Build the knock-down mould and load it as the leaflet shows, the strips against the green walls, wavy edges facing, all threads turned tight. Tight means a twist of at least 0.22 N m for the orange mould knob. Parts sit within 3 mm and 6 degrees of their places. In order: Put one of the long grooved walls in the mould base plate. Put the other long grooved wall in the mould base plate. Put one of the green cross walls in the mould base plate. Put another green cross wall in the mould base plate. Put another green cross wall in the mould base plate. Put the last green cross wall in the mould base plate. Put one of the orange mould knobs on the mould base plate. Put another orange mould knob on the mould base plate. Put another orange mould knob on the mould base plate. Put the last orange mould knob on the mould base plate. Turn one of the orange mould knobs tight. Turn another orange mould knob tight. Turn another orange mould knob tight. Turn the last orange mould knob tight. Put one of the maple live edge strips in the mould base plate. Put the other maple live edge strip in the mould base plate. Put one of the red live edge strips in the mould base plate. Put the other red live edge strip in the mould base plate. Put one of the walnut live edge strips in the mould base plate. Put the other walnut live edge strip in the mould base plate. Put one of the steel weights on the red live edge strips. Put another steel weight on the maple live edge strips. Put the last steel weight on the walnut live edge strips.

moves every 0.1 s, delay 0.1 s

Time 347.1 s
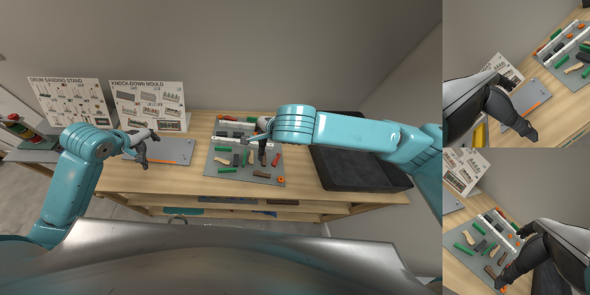C555 R534599324500600500508500600096t515488623i521606624m504606625e604559287 L439609322500600500492500400096t515512623i521394624m504394625e403600247

hold
R500494502t500506501i500494501m500494500 L500494500
R500486505t500511501i500489501m500488500 L500485500
R499482514500501500500t500511501i500488501m500488500 L500476500500499500500
R499483526t500512500i500488500m500488500 L500469500500498500500e497492527
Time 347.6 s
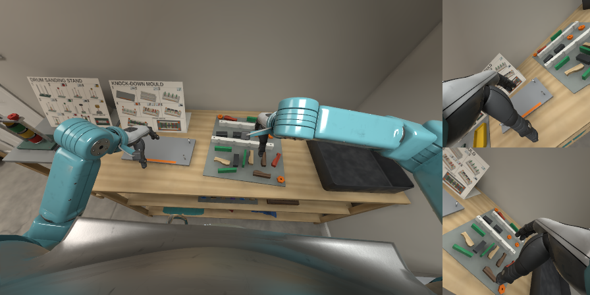C555 R534595325500600500508500600086t515496624i521596626m504598625e604558288 L439605322500600500492500400096t515512623i521394624m504394625e403600249

R499488538500502500500t500512500i500489500m500488500 L500462502e487481537
R499493547500502500500t500512500i500490500m500488500 L500468503499499500500e484479532
R499497538t500512500i500489500m500488500 L499484501499499500500e491487517
R500499518501501500500t500511500i500489500m500488500
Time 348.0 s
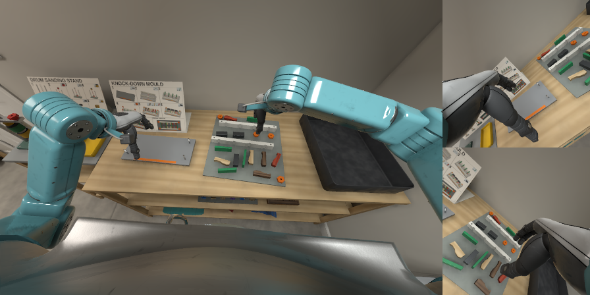C555 R534591342500600499511501599057t515510624i521583626m504583625e600554291 L439592322500600500495500400096t515512623i521394624m504394625e399593262

Rt500510500i500495500m500495500 L500500499
Rt500502500i500495500m500495500
Rt500502500
Rt500503499i500495499
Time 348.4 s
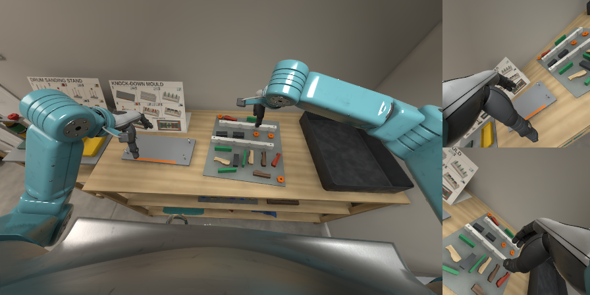C555 R534591344500600500512500599039t515519625i521574626m504574625e599553293 L439592322500600500495500400096t515512623i521394624m504394625e398593263

R500501506t500502500i500499500 L496490506500499500500e492489509
R499500516t500507499i500495499m500497499 L490475514500497500500e480471523
R499500527t500500501i500501500m500499500 L485465521500495500500e473458529
R499500535500501500500t500499500 L483462523500495500500e474453527
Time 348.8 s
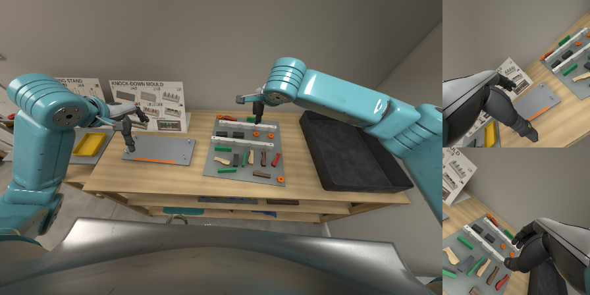C555 R533591349500600500512500599031t515524624i521569625m504571625e597553293 L437585326500600500498500400096t515512623i521394624m504394625e394587267

R498500540501502500500m500501500 L484461522500495500500e477451522
R498500544501502501500m500501500 L484461521500495499500e481452517
R499500544501502501500 L484461521501495499500e485454514
R499500541501502500500 L484461522501495500500e489457512
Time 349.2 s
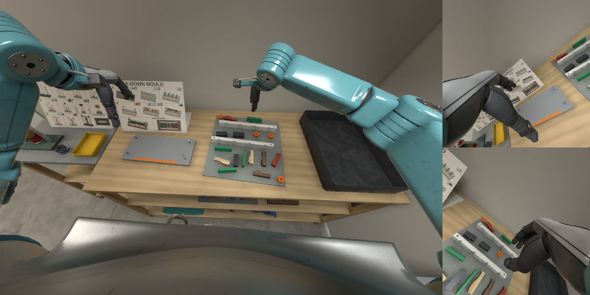C555 R533591366500600500514501599035t515522624i521572625m504572625e590551297 L430568335500600499505499400096t515512623i521394624m504394625e385567277

R499500534 L484461522500495500500e492459511
R499500526 L484461522500495500500e495461510
R500500516 L484461521501495500500e499464510
R500499507 L484461521501495500500e501465508
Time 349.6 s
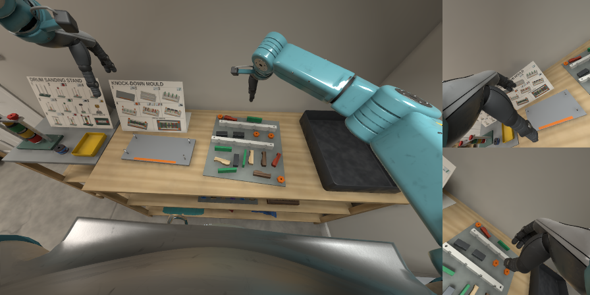C555 R533591379500600500515500599035t515522624i521572625m504572625e580549301 L423552345500600499513499401096t515512623i521394624m504394625e381549283

L488471516501496500500e502474506
L495486507e500488501
hold
hold
